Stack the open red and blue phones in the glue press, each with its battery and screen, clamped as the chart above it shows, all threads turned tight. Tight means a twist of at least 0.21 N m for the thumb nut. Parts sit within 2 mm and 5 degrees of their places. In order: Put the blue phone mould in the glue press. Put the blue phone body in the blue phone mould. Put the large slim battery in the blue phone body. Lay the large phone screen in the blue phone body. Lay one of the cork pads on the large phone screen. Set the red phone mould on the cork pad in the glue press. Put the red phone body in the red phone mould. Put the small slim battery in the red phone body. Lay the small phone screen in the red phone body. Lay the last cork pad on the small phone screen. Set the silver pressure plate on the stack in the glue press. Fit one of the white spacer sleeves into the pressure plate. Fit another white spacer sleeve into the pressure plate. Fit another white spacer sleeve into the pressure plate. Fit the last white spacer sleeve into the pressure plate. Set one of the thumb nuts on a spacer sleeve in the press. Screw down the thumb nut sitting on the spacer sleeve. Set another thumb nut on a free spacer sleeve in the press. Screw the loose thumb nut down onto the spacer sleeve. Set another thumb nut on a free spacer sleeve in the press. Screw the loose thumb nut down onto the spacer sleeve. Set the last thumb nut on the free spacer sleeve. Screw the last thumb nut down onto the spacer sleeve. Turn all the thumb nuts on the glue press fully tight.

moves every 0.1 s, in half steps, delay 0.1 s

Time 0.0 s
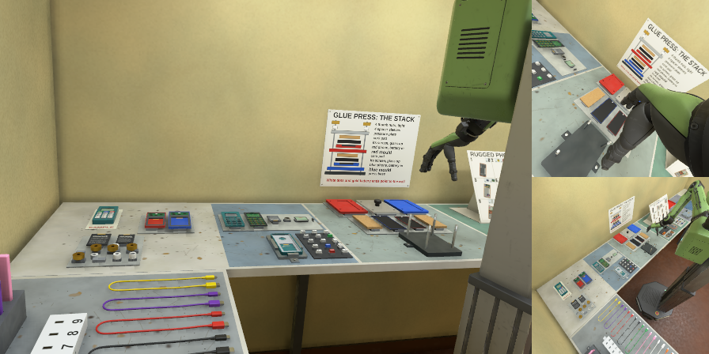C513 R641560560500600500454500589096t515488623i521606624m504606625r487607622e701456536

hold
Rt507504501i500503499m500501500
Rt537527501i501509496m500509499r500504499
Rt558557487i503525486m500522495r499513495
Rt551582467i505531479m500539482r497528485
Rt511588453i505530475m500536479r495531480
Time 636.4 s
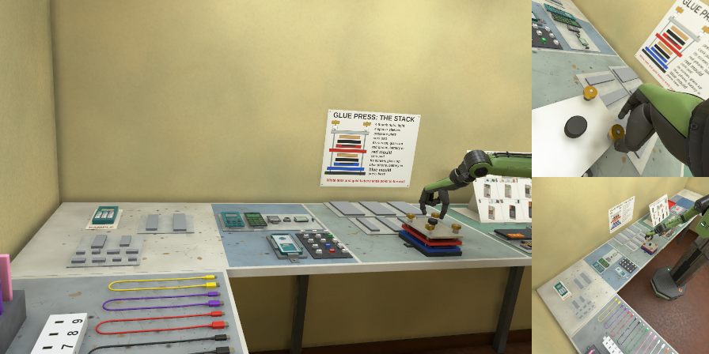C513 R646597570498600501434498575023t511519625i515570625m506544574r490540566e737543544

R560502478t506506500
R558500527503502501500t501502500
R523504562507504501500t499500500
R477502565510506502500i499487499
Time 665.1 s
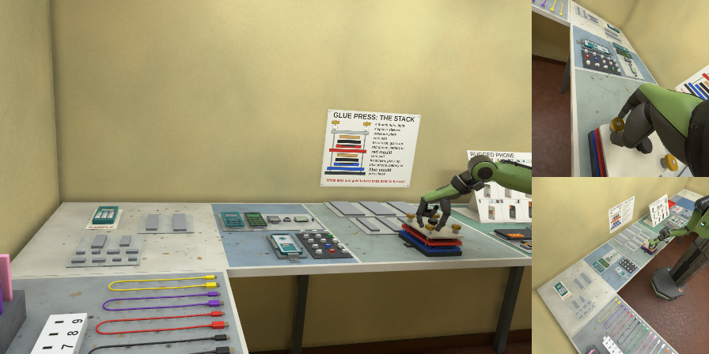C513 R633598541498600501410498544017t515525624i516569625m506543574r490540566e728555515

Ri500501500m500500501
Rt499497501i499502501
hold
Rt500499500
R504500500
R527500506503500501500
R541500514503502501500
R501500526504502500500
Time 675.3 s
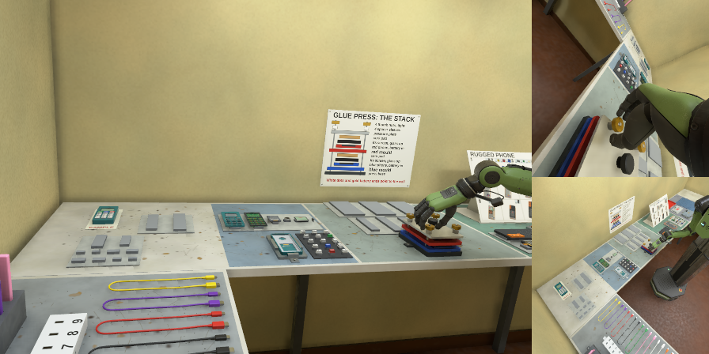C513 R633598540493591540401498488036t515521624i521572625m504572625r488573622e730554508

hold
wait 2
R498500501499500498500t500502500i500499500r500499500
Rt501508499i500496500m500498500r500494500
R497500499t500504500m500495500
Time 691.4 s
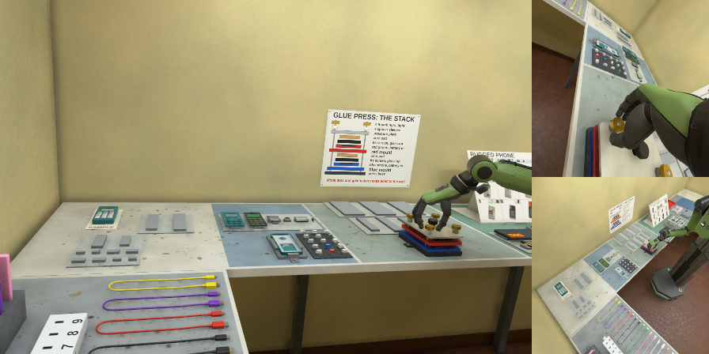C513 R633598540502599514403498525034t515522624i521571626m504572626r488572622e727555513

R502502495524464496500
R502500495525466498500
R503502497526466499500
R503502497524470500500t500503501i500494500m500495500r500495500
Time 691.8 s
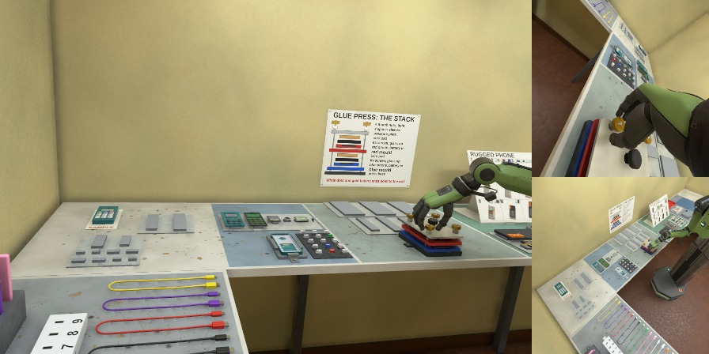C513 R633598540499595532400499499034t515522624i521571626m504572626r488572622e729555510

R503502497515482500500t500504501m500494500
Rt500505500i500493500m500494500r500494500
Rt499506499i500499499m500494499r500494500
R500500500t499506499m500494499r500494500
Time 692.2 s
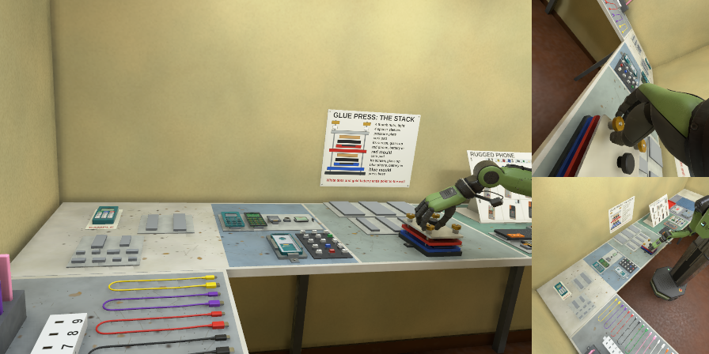C513 R633598540495591540401499488025t516526625i521567626m504566626r488566622e730554508

Rt499500500m500494500r500494500
Rt501513496i499488497m500497498
Rt503525491i499481495m500494497
R500500500498502501500t503528489i499480494m500493496
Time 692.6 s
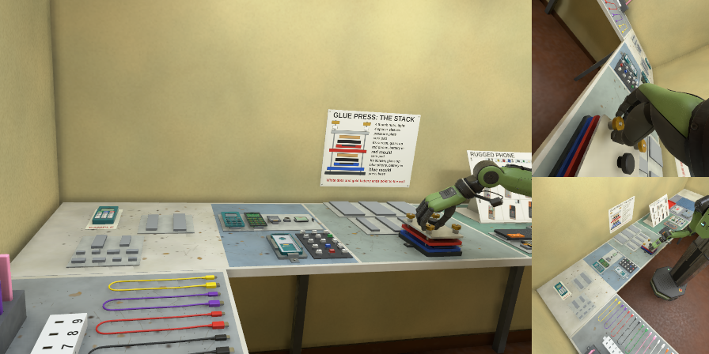C513 R633598540495592540401500488021t515529624i521567625m504563626r488559622e730554508

R500498500491512500500m500492497r500499500
R498498501482522499500i499480494
R496496502478528501500t503525491
R496496502478528501500
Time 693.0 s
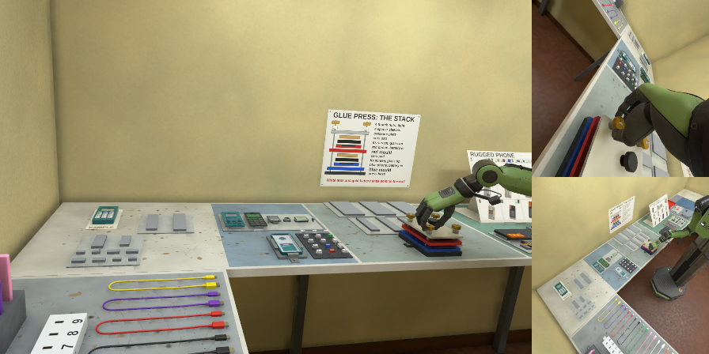C513 R633598540499595532400499499019t514530624i522566626m503562625r488558622e728555510

R496498502479528503500t505530488i498479493m501492497
R498498501479528503500t507533485i498477491m501491496
R498496501479528503500t509537482i498476490m501491496
R498498501480528504500
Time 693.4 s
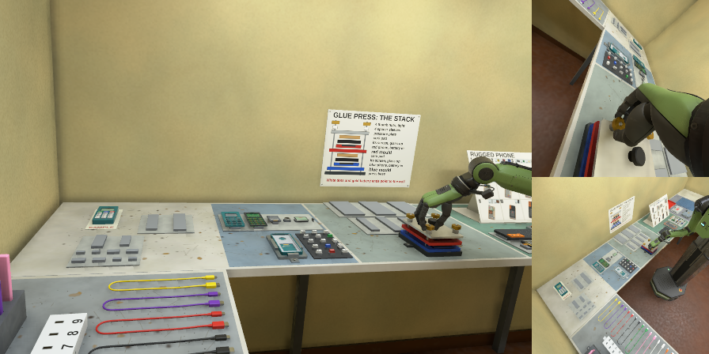C513 R633598540502599517402499520018t511531624i522564626m504561625r488558622e727555512

R498496501481530506500
R498496501481530506500t512536483
R496496502482530508500
R498496501483530510500t515535483m500489495
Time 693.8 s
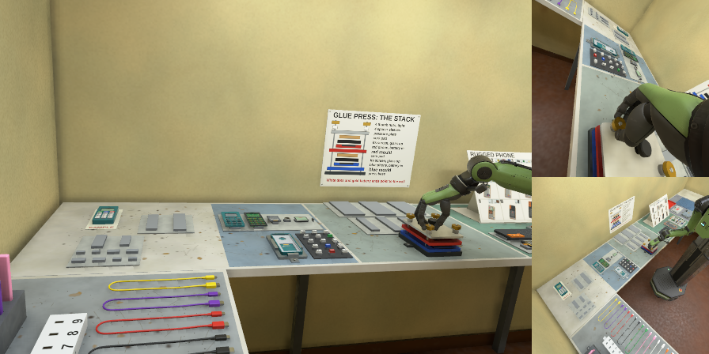C513 R633598540500600503408499540016t508532623i523563625m504562625r488558622e727555514

R499496503482530513500
R499496503482528513500t517536482
R498496501488520508500
Rt519535482
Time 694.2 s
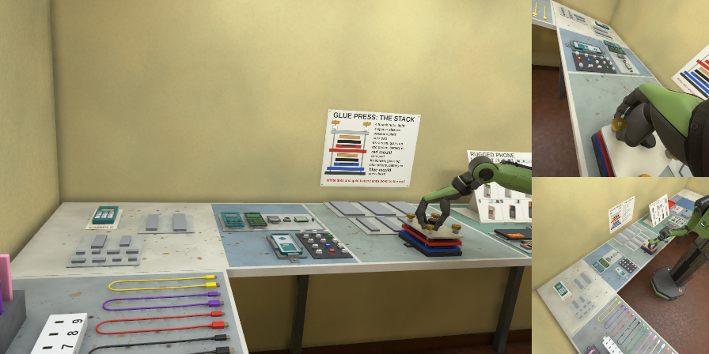C513 R633598540492599491418499558015t507533622i523563625m503562625r488558622e730554516

hold
R495496498t521535483i496477490
Rt515527490i497482493m501492497
R494494501498506505500t506510498i499493498m501497499
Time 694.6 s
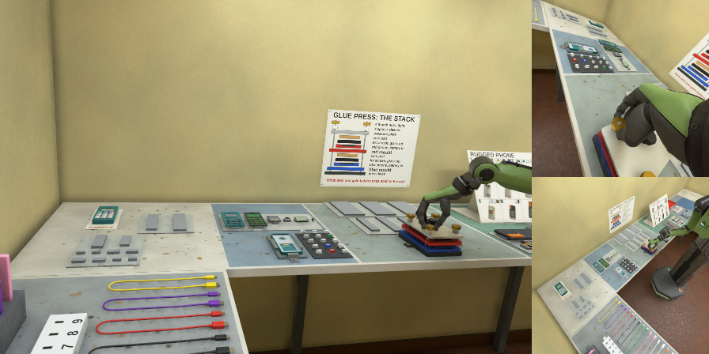C513 R633598540491599490419499559015t507533622i521564625m503562624r488558622e729554516

R494494501494510507500t500500499i502500500m500501500r500501500
R494494501492512508500t500499499i501502500m500502500r500503500
R494494501492512508500t501498500i501504500m500504500r500504500
R498496501492512508500t502498500i501505500m500504500r500505500
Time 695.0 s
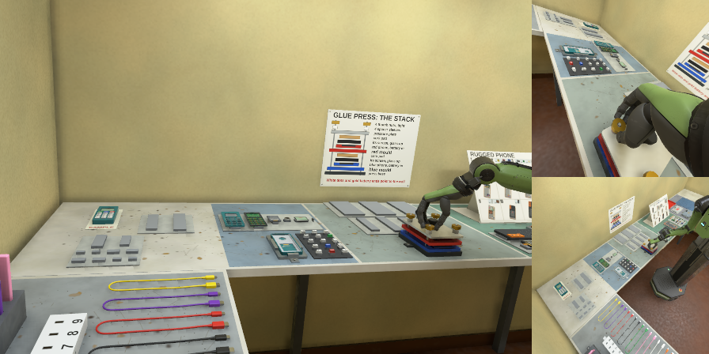C513 R632597540486598486424498565021t505528622i523564625m503564625r488560622e730554517

R498498501492512508500t507494501i500506500m500507500r500510500
R500500500492510508500t511494501i498505500r500510500
R500500500494508507500t512495502i498503500m501504501
Rt507498501
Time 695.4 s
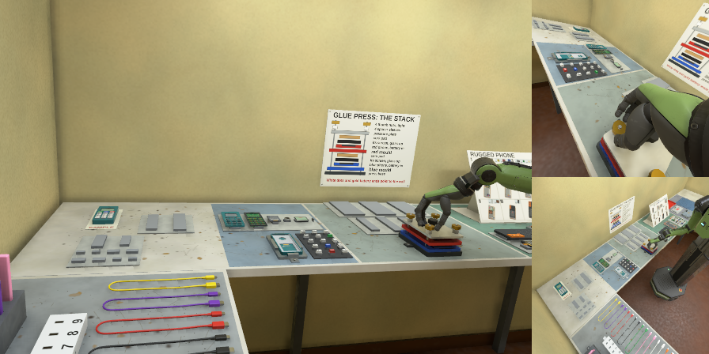C513 R632597540480596482429498571034t512522624i522571625m503570625r488570622e732553517

Rt501501501i499500500
hold
hold
R500484500505496496500t499500500i500501500m500501500r500501500
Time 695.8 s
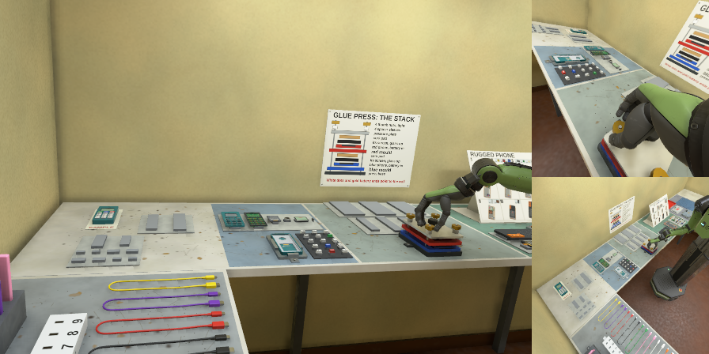C513 R632597540478596482430498571035t515522625i521571625m504572626r488572622e732553517

R498468501509490491500
R497462499511486491500
R497466499511486491500
R502472504511488491500
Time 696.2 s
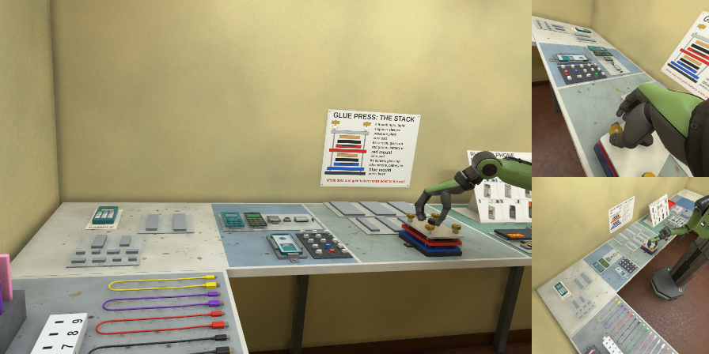C513 R632591541485598487425497566036t515521625i521572625m504572626r488573622e730554518

R507478510511490491500
R512488521513490490500
R518496531515490489500
R527498545519488485500
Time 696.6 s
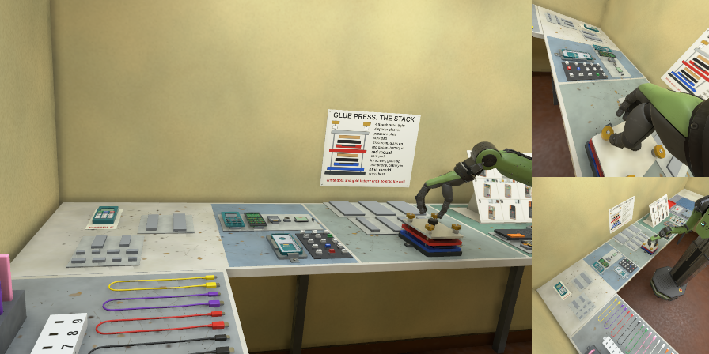C513 R634587544493600495420497559036t515521625i521572625m504572626r488573622e730553523

R533500553523486483500
R535500559526484484500
R536502561527482486500
R533502555525480487500
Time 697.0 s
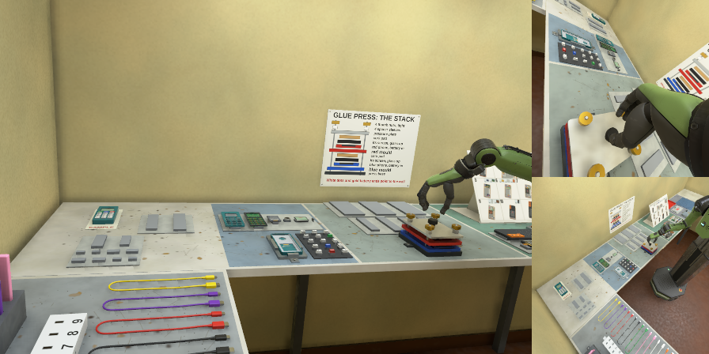C513 R641587556504599511413498550036t515521625i521572625m504572626r488573622e735547536

R527500547521482488500
R523500538518484492500
R518500531515484493500
R515504524513484494500
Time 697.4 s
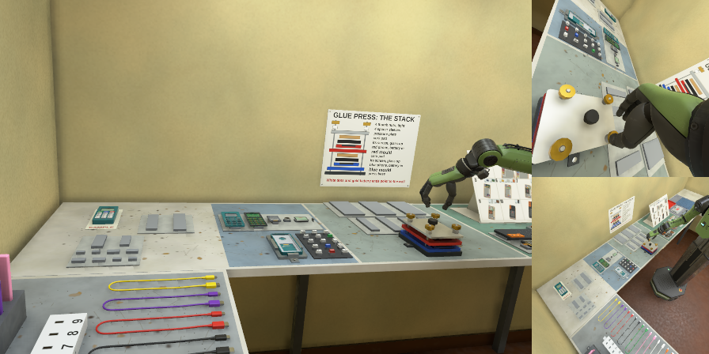C513 R647587566509596527407498537036t515521625i521572625m504572626r488573622e740541545

R513508518510484498500
R508512514508484499500
R507514510508482499500
R503518503508482499500
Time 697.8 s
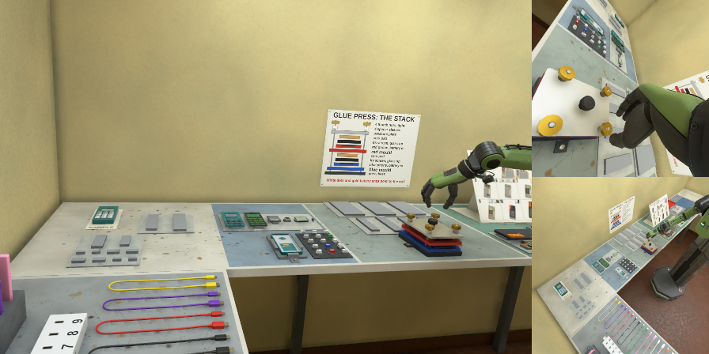C513 R649589570507594535403498526036t515521625i521572625m504572626r488573622e744537548

R503520501507482497500
R502522499505484498500
R502524499504488500500
R502526499
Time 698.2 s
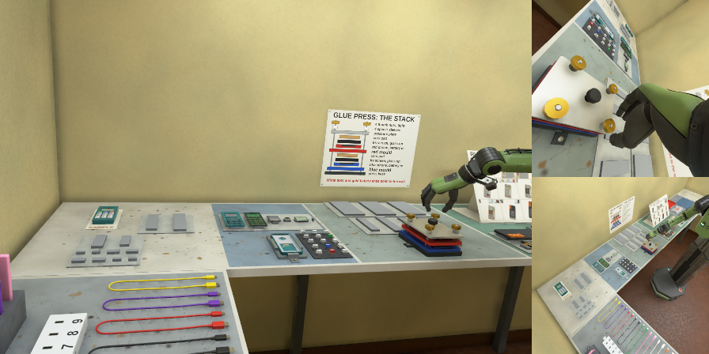C513 R650594571504592540401498514036t515521625i521572625m504572626r488573622e745537547

R500524500500496500500
R499516498
hold
hold
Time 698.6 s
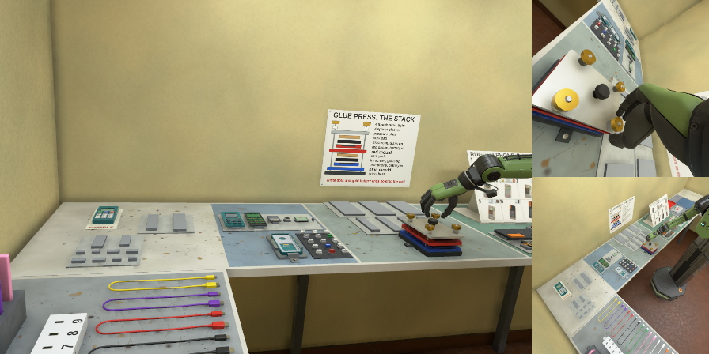C513 R650598571502591540401498511036t515521625i521572625m504572626r488573622e745538544

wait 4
R498498501
hold
hold
hold
R499502498t500501500i500499500m500499500r500499500
R500502496t500505500i500496500m500495500r500495500
Rt500506500i500495500m500494500r500494500
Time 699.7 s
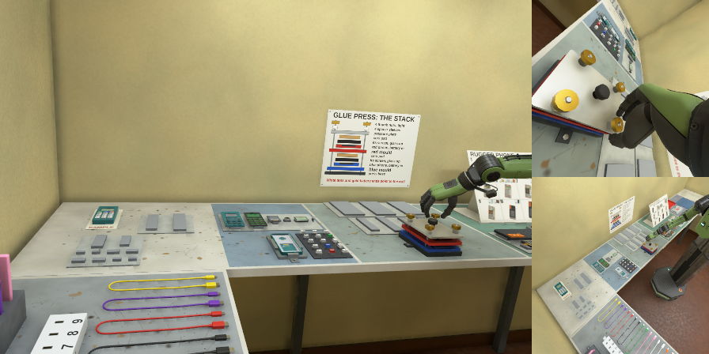C513 R650598571502591540401498511035t515522625i521572625m504572626r488573622e744539544

Rt500506500i500495500m500494500r500494500
Rt500505500i500495500m500494500r500494500
Rt500502500i500495500m500494500r500494500
Rt500500499i500499500m500494500r500494500
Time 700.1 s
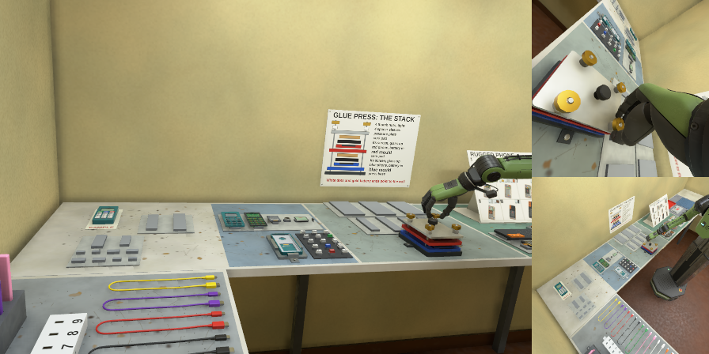C513 R650598570502591540401498511023t515527625i521566626m504564626r488565622e745539544

Rt501508498i500495499m500498499r500495500
Rt502523492i499488496m500495497
R500500500499502498500t503531488i499483494m500493496
R498500501494512501500t503529489
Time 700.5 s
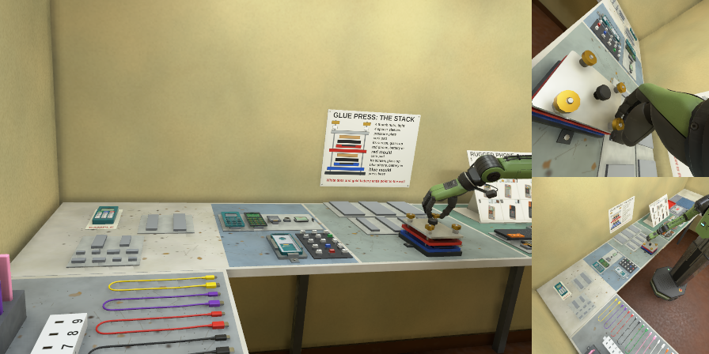C513 R650598570503592540401498511020t515529624i521565626m504563625r488559622e744539544

R496498500488522503500i499482494m501492497
R496498500486528502500t503529489m501492497
R496498500485530505500t505533486i499480492m501491496
R496498502485530505500t507537483i499478491m501490495
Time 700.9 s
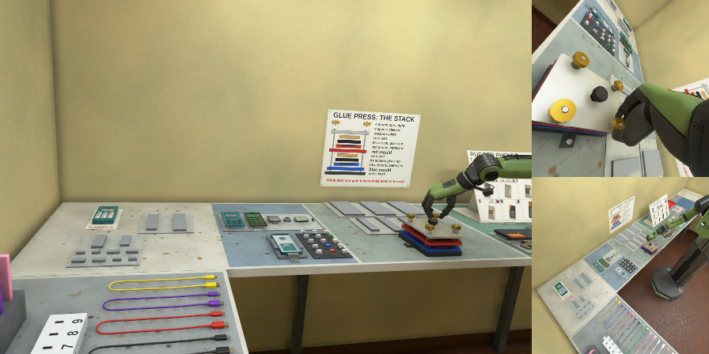C513 R650598570507595532404499527019t513530624i521564625m504562625r488559622e742540544

R496498502485530507500t508538482i499478491m501489495
R496498500485530507500t509539482
R496498502486530508500t511539482
R496496502486530508500
